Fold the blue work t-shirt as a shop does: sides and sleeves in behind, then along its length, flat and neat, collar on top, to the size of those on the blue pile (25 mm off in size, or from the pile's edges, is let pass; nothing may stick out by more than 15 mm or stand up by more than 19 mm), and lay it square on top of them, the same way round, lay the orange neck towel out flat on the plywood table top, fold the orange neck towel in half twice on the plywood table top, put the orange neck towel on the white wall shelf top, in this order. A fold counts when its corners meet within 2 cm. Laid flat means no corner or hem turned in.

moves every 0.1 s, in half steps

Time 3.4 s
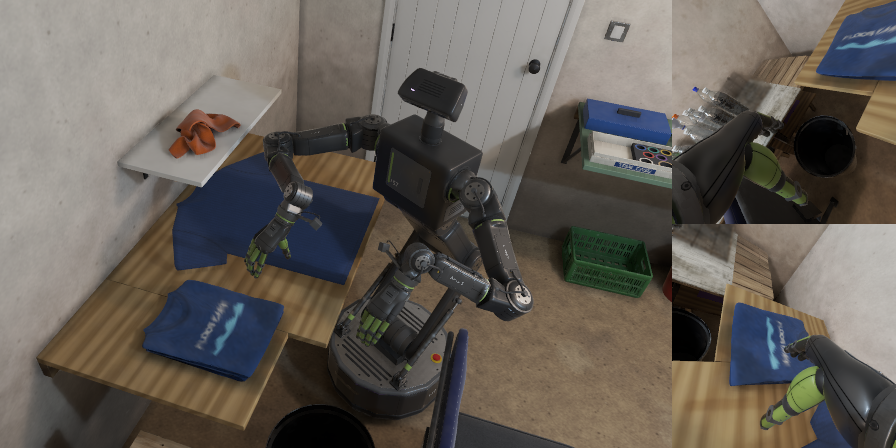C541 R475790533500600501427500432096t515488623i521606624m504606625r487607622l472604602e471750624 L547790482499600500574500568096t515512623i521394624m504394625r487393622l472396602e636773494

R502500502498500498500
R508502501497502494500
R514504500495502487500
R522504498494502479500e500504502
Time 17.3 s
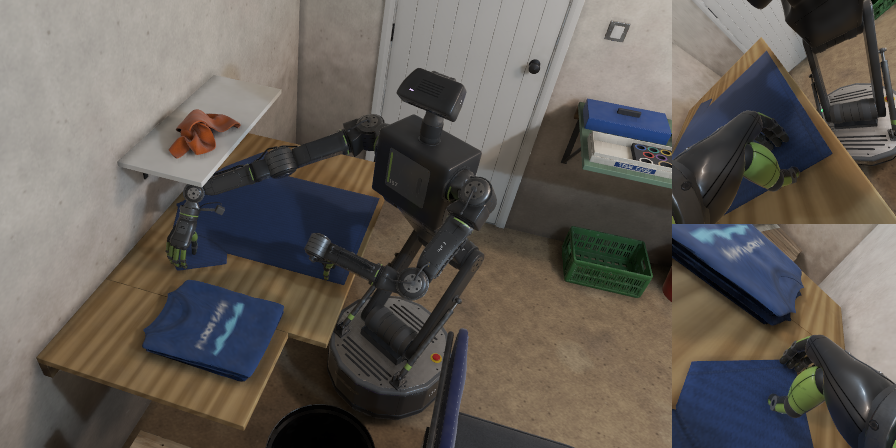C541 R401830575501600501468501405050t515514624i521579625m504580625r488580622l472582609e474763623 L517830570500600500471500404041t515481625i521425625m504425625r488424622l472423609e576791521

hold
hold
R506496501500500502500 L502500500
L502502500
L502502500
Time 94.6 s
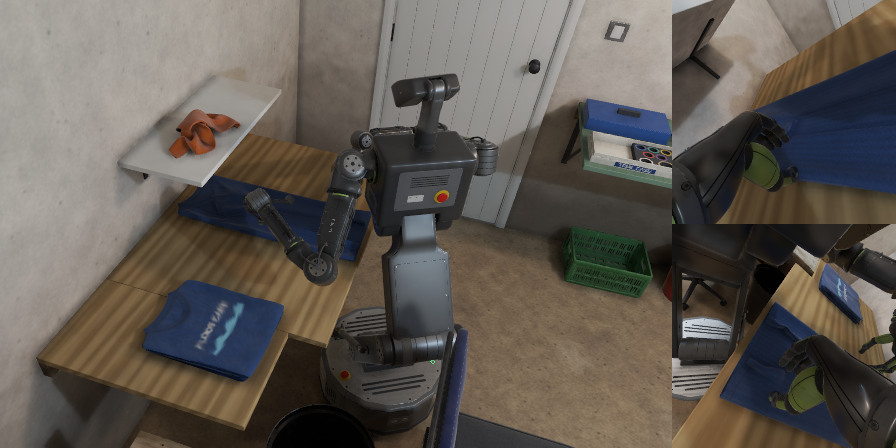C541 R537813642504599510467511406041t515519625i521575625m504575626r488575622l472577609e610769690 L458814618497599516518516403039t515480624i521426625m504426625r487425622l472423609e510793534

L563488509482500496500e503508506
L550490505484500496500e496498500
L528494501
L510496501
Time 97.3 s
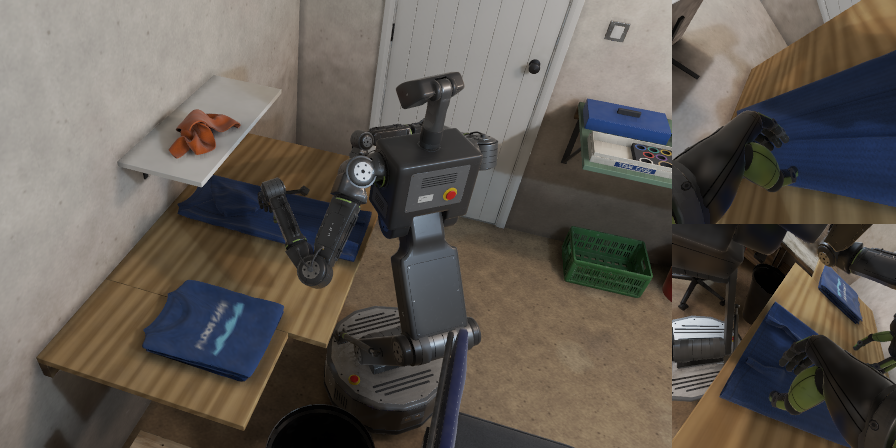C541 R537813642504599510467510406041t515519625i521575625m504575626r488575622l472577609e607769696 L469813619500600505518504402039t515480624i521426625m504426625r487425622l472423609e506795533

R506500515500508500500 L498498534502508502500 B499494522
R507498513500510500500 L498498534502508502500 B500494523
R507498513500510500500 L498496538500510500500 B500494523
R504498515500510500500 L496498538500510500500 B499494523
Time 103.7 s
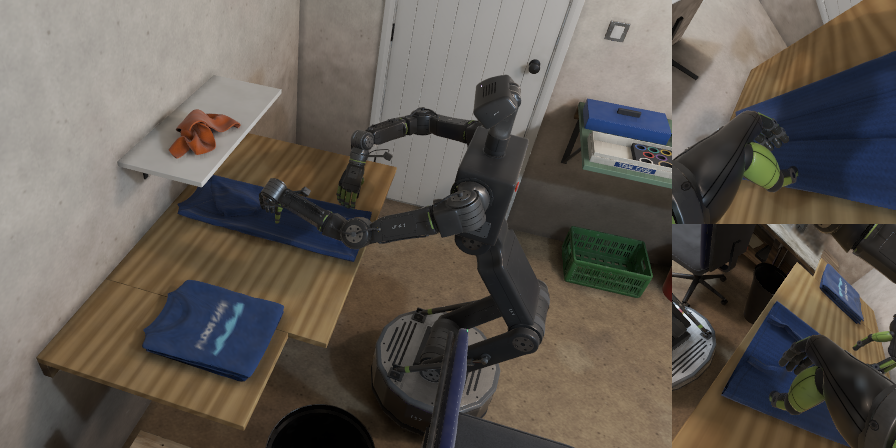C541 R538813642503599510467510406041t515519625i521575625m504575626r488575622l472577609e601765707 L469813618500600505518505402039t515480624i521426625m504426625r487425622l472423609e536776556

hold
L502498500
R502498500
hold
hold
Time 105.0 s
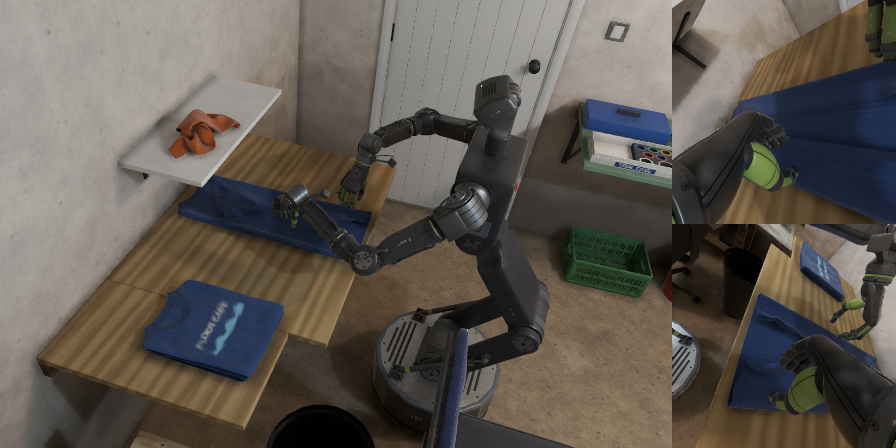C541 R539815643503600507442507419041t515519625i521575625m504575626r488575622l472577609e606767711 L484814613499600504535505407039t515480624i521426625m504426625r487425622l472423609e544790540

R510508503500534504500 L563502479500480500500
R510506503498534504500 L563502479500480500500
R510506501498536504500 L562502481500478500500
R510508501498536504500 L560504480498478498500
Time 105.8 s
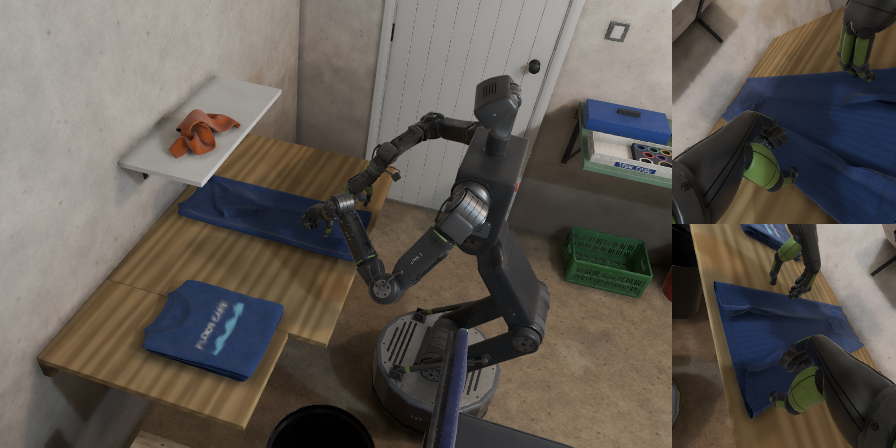C541 R543820644501600503409502459041t515519625i521575625m504575626r488575622l472577609e613773713 L510816604497600503563504423039t515480624i521426625m504426625r487425622l472423609e560801523

R510506501498536504500 L558512482500478500500
R508506501498534504500 L558514484498478498500
R510508501498532504500 L554514484498480498500
R510508501500530504500 L550516487500482500500
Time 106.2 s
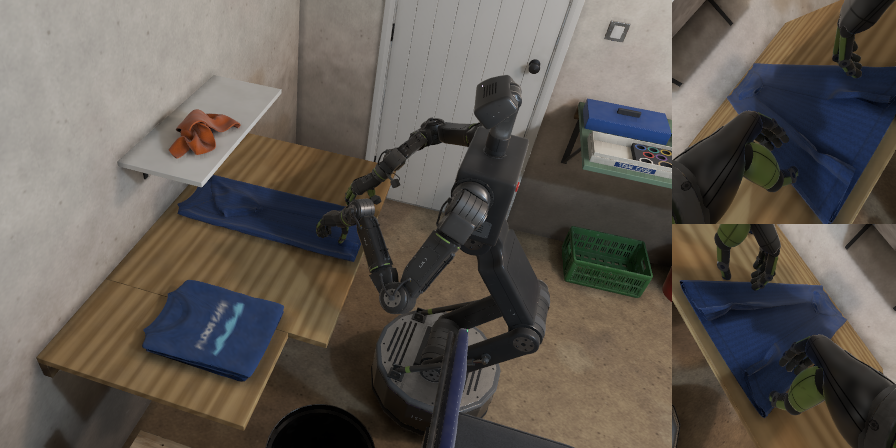C541 R545822644499600500401499484041t515519625i521575625m504575626r488575622l472577609e614778711 L522819600497600503575504434039t515480624i521426625m504426625r487425622l472423609e568805519

R508506501500526504500 L543516489500484500500
R506504501500522502500 L537512490500486500500
R506502501500516502500 L529508493498490500500
R506502499500512502500 L521506496498492500500
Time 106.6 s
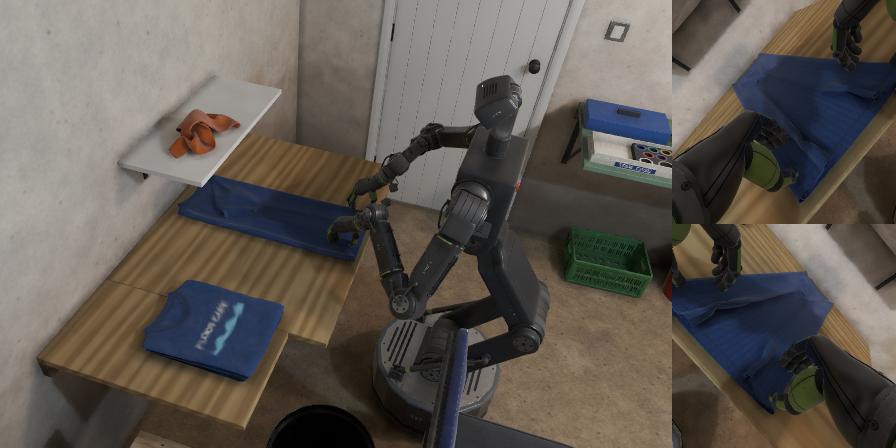C541 R546823644497600500400497501041t515519625i521575625m504575626r488575622l472577609e614782709 L530823598497600502582504442039t515480624i521426625m504426625r487425622l472423609e575808518

R504500500500508500500 L512502497
hold
R500498500500500500500
hold
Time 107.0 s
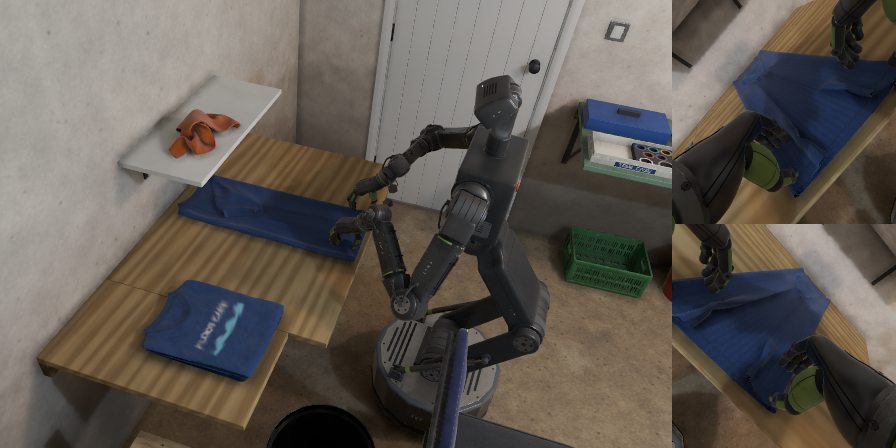C541 R546823644497600500400497504041t515519625i521575625m504575626r488575622l472577609e614783708 L531823598497600502583504444039t515480624i521426625m504426625r487425622l472423609e576809518

R502498500
hold
L502500498
R504498498
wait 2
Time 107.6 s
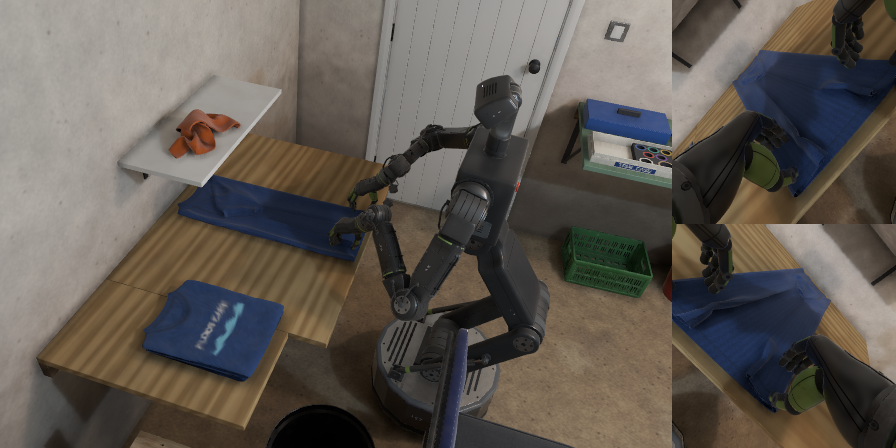C541 R546823644497600500400497504041t515519625i521575625m504575626r488575622l472577609e614783708 L531823597497600502583504444039t515480624i521426625m504426625r487425622l472423609e576809517

hold
R500506500 L502506498
R498512500 L502512498500498500500
R496518498 L504516498500496498500
R496520498e498502498 L506518499500496498500
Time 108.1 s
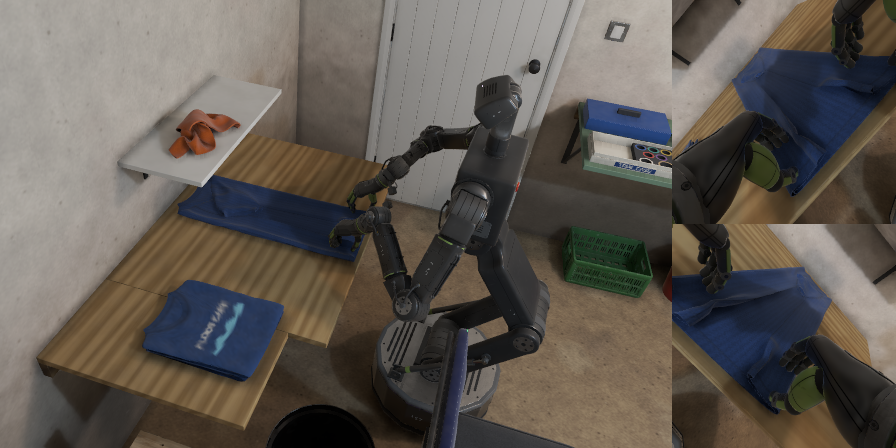C541 R545826644497600500400497504041t515519625i521575625m504575626r488575622l472577609e614784708 L531826597498600502584503445039t515480624i521426625m504426625r487425622l472423609e577809517

R496520500500500498500 L504518498
R496514500 L504514498500498500500
L502508498
hold
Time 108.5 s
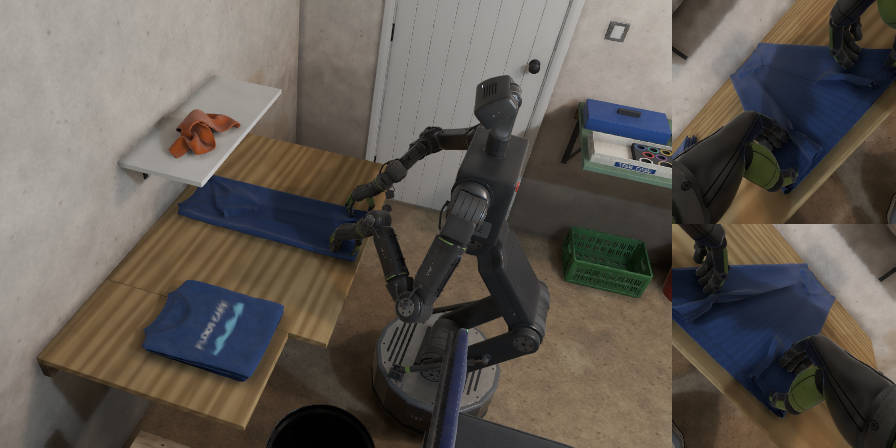C541 R544829643498600500400498504041t515519625i521575625m504575626r488575622l472577609e614784707 L532829597498600502584503446039t515480624i521426625m504426625r487425622l472423609e579810516

R502498500
hold
R502500500 L502498500
R502502500 L502500500
R502504500 L502504500
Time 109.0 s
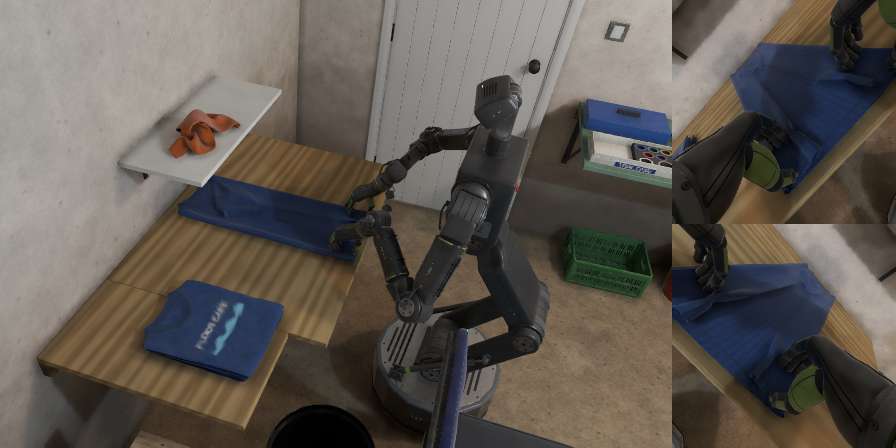C541 R544830644498600500400498504041t515519625i521575625m504575626r488575622l472577609e614784707 L532830597498600502584503446039t515480624i521426625m504426625r487425622l472423609e579810516

R502506500 L502506500
R502506500 L502506500
R502506498 L502506500
R502508500 L502508500t500501501
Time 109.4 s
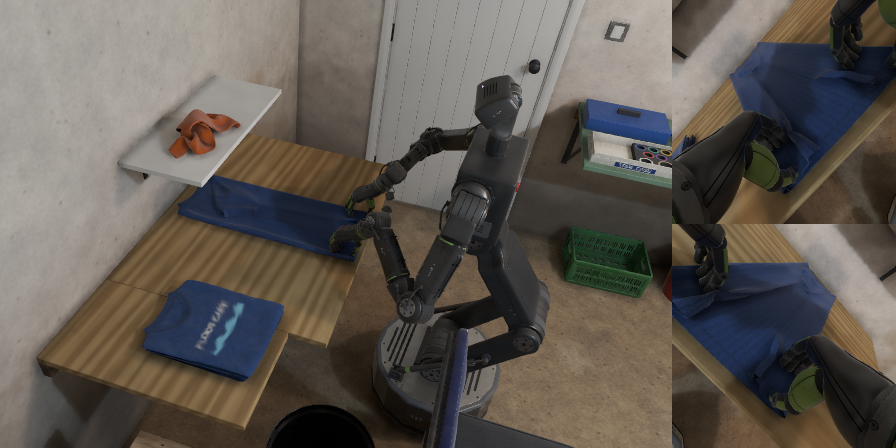C541 R544831643497600500400497504041t515519624i521575625m504575625r488575622l472577609e614785707 L532831597498600502584503446039t515480624i521426625m504426625r487425622l472423609e580810516

R502508500 Lm500499500
Li501499500
hold
Lm501499500
R500506500t501501500
Ri500499500
hold
R502506500
Rm500500499 Li499500500
Lt500502500
Lm499500500
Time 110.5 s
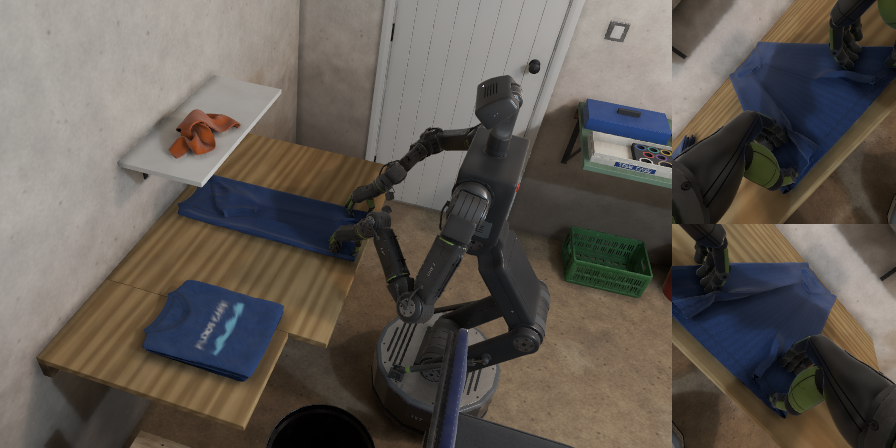C541 R544831643498600500400498504040t515519624i521574625m504574625r488575622l472577609e614785707 L532831597498600502584503446040t515480624i521426625m505425625r487425622l472423609e580810516

Rt501505500i500495500m500496500r500495500l500494500 Lt500496500i500504500m499505500r500505500l501506500
R498506500m500496501 L500506500
R496506502i500495500r500495500l501494500 L498506502i500504500m500505500r500505500l500506500
R494506501t500505500i500495500m500496500r500494500l501494500 L494506503t501495500i500505500m500505500r500506500l500505500
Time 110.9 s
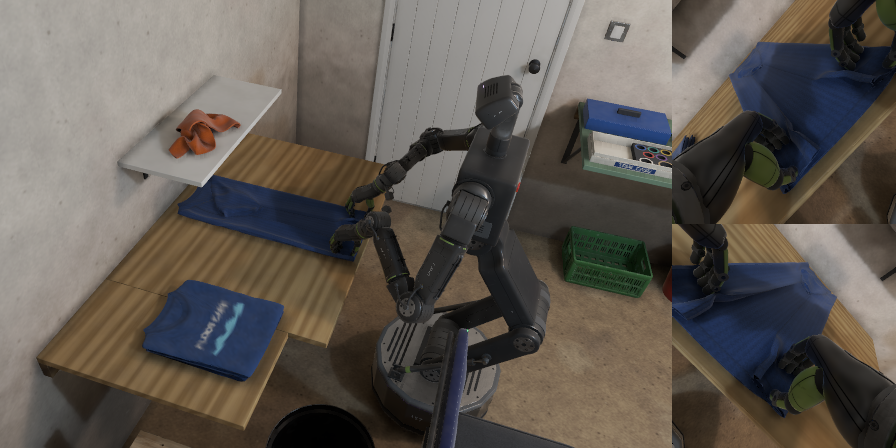C541 R544831643498600500400498504034t515521624i521569625m504570625r488570622l472571609e614785707 L531831597498600502584503446034t514479625i521430625m504430625r487430622l472430609e580810516

R494506501t500505500i500495500m500495500l500495500 L494506503t501495500m500505500l500505500
R494506501t500505500i500495500m500495500r500494500l500495500 L494506503t501494500i500505500m500505500r500506500l500505500
R494506501t501506500i500494500m500495500r500494500l500496500 L496506504t500494500i500505500m500505500r500506500l500505500
R494506501t501506500i500494500m500495500r500494500l500495500 L496506504t500493500i500505500m500505500r500506500l500504500
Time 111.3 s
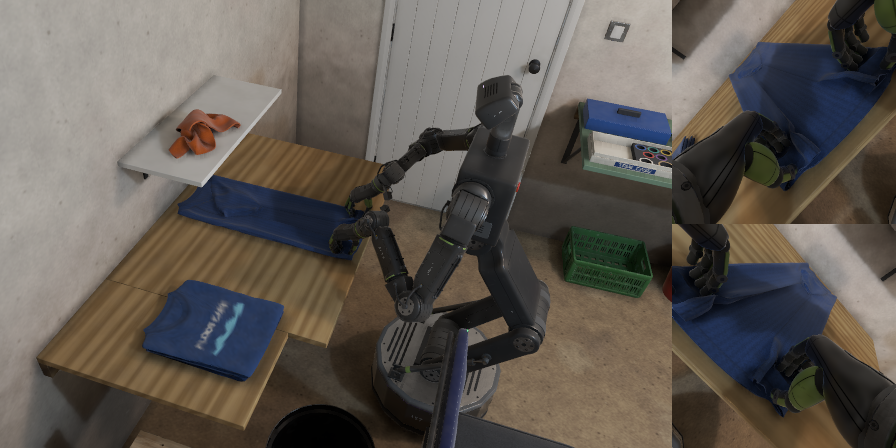C541 R543831643498600500400498504025t514524625i521563626m504564625r488562622l472564609e613785706 L530831598498600502584503446025t514476625i521435625m504436625r487438622l472436609e579810517

R494506501t501507500i500494500m500495500r500494500l500496500 L496506504t500493500i500505500m500505500r500506500l500505500
R494506501t501507500i500493500m500495500r500494500l500496500 L494506503t501492499i500505500m500505500r500506500l500504500
R494506501t500507500i500493500m500495500r500494500l500496500 L494506503t501492499i500505500m500505500r500506500l500504500
R494506501t500508499i500493499m500495500r500494500l500496500 L494506503t501492499i500506500m500505500r500506500l500504500
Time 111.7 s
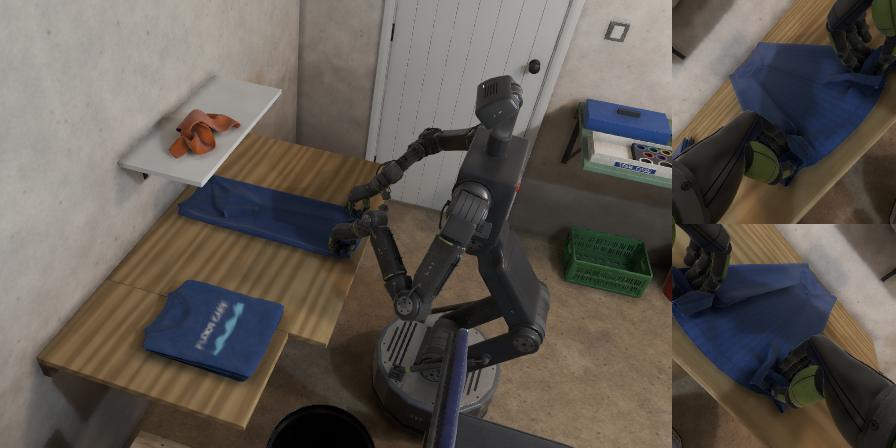C541 R541831643498600500400498504014t515529625i521556626m504558625r488555622l472559609e612785706 L529831599498600502584503446013t515470625i521441626m504442626r487445622l472441609e578810518

R494506501t500508499i500492499m500495500r500494500l500495500 L496506504i500506500m500506500r500506499l500504500
R494506501i500493499m500495500r500494499l500495500 L496506504t500494500i500506500m500506500r500506499l500505500
R494506501t501503500i500493499m500494500r500495499l500495500 L496506504t500499500i500507500m500506500r500506500l500505500
Rt501503499i500494498m500494499l500495500 Li500507499m500506499l500505500
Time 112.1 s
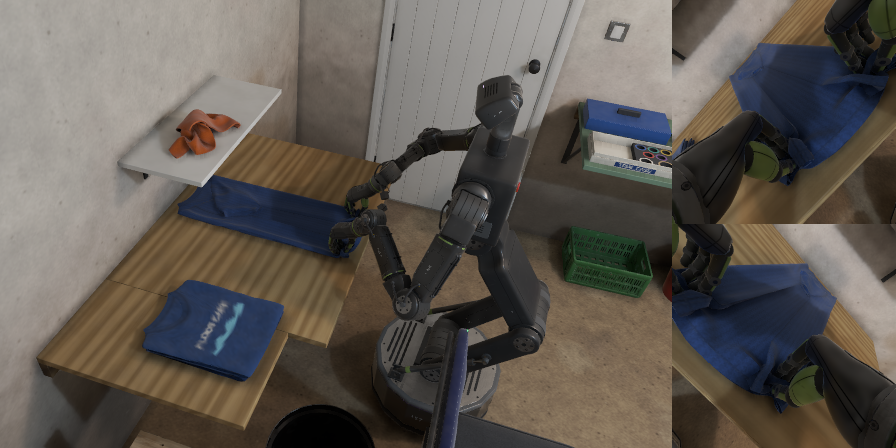C541 R540830643497600500400497504008t514529626i521551626m504553626r488548622l472553609e612785705 L528830599498600502584503446007t515469625i521447626m504448626r487451622l472447609e577811519

Rm500494499r500498500l501495500 Li500507498m500506499l501505500
Rt501514496i499495498m500497498 Lt502478493i499510496m501505497
Rt503532489i498487494m501494496 Lt504461484i498517492m501508495
Rt506546478i497479489m501490493 Lt507450473i498523487m502511493
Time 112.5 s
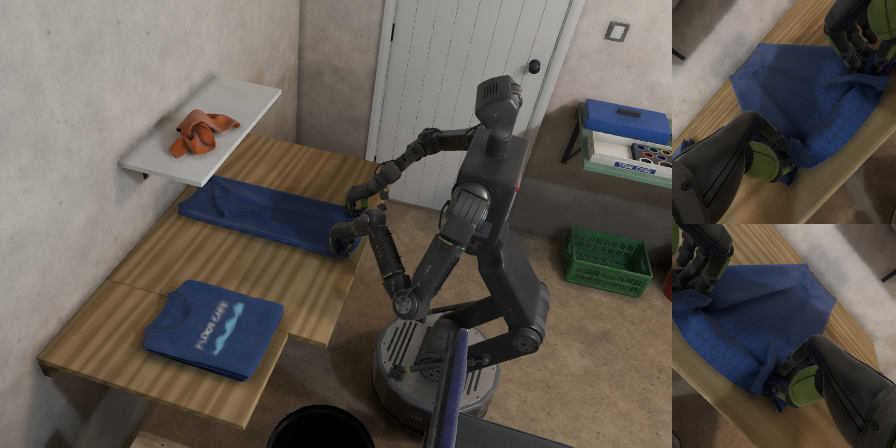C541 R540831643497600500400497504003t515532625i522549625m504551625r487548622l473549609e612785705 L528831600498600502584503446002t515467625i522450625m503450625r487453622l473451609e577811519

R502508502t507548474i497476487m501488493
Lt507453473i496525487
Ri497474486m503487493 Lt507453472m504513493
Rt507546473 Li497527486
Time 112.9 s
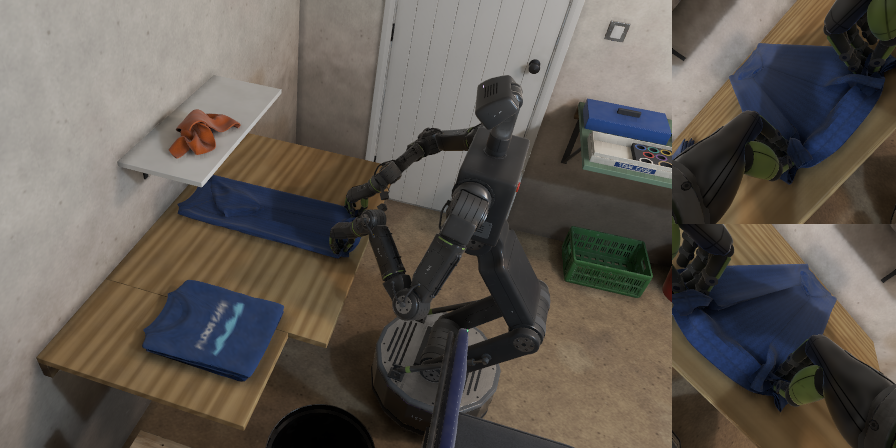C541 R540831643497600500400497504002t515534624i521551626m502551625r487548622l473549609e612785705 L528831600498600502584503446001t515465625i521449626m502450625r487453622l473451609e577811519

Ri497473485m504486493 Lt507452473
Lm504514493
Ri497472485 Lt507452472
Rt507547473 Lt507451472i496528485m504516492
hold
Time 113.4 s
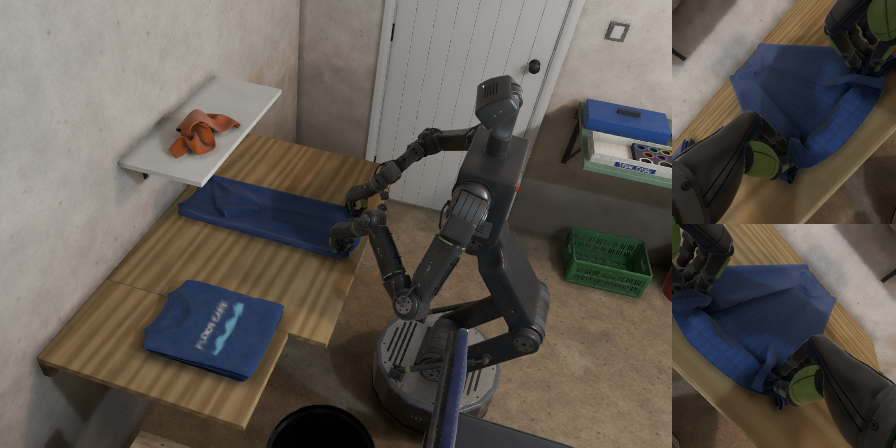C541 R540831643497600500400497504001t515534625i521550626m501551626r487548622l473549609e612785705 L528830600497600502584503446000t515465625i521450626m503450626r487453622l473451609e577811519

Rm504486492
Lt507450471
Rm504485492
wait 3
R502498502 L502500498
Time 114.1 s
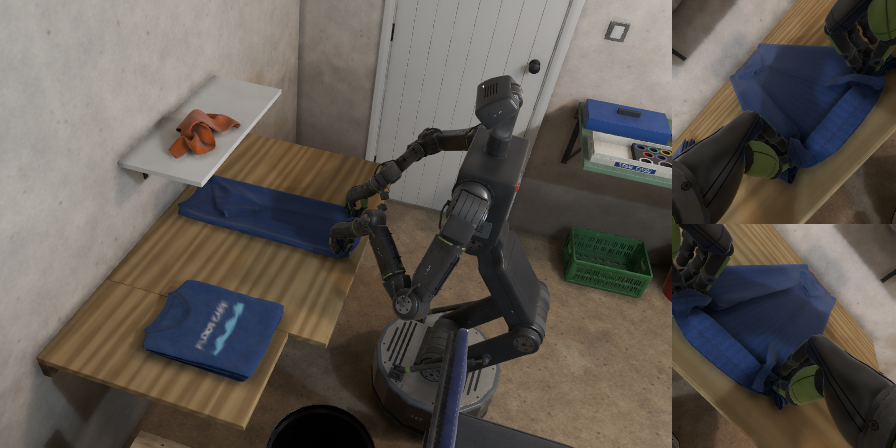C541 R540831643497600500400497504001t515534625i521550626m503551626r487548622l473549609e612785705 L528830599497600502584503446000t515465625i522450626m503450626r487453622l473451609e577811519

R504490500 L504490498
R506478501 L504478498
R508464499 L506464499
R508452497 L510452499
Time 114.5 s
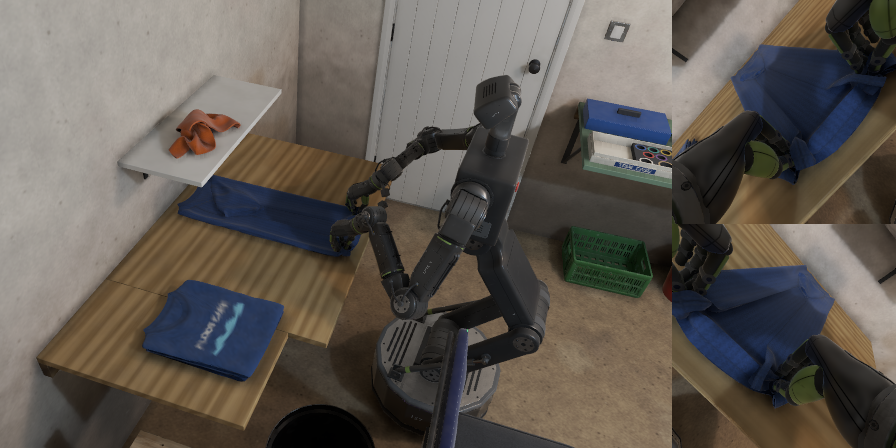C541 R541827644498600500400498504001t515535624i521551626m503551626r487548622l473549609e611783706 L528826599498600502584503446000t515465625i522450626m503450627r487453622l473451609e576810520

R508444497500500502500 L510444499498500502500
R508440497 L508440499
R508438499500500502500e485470506 L508438499500500502500
R506436497500500504500 L506436499502500502500
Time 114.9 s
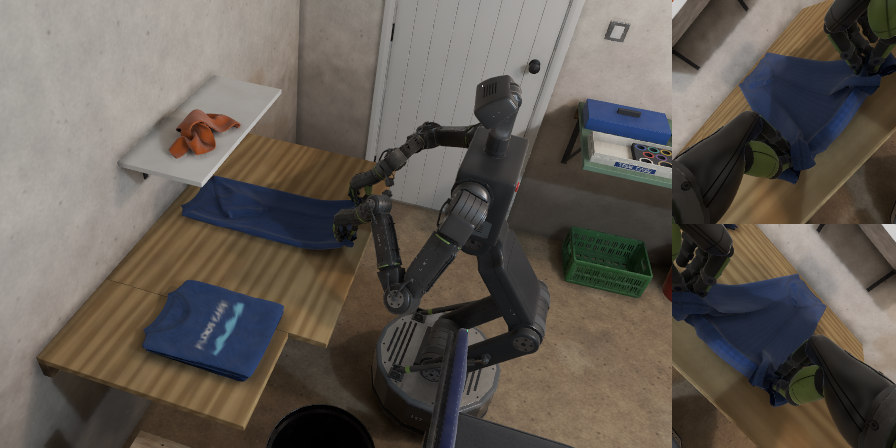C541 R542814643496600500400496504001t515535624i521551626m503551626r487548622l473549609e609779708 L530814599496600501584504446000t515465625i522450626m503450627r487453622l473451609e570808523

R506434497502500504500 L506432499504500502500
R506432499502500504500 L508432499504500504500
R506430499500500504500 L506432501
R506432499500500504500 L504432500502500504500e446464514
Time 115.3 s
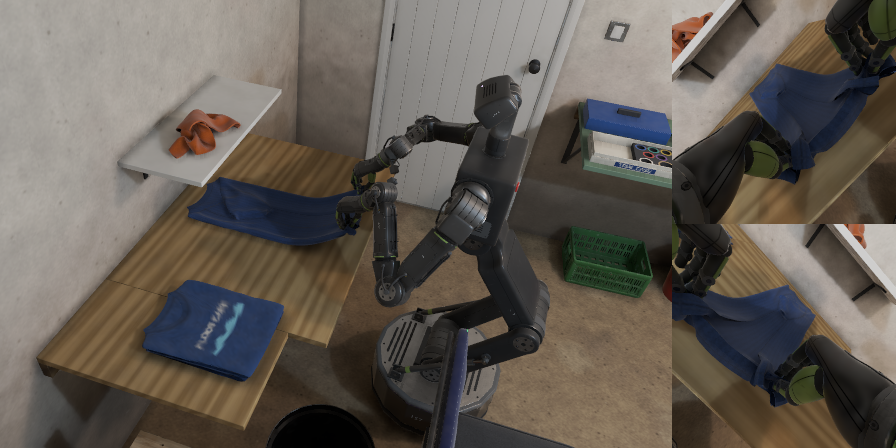C541 R543800643493600500400493504001t515535624i521551626m503551626r487548622l473549609e606773708 L531800599494600503584507447000t516465625i522450626m503450627r487453622l473451609e563805529

R504434498499500506500 L504432500504500504500e438446497
R502434498499500506500 L502434500504500504500e441438489
R502434498501500508500 L502434500503500506500e445436490
R502436500501500508500 L502436500505500507500e451434489
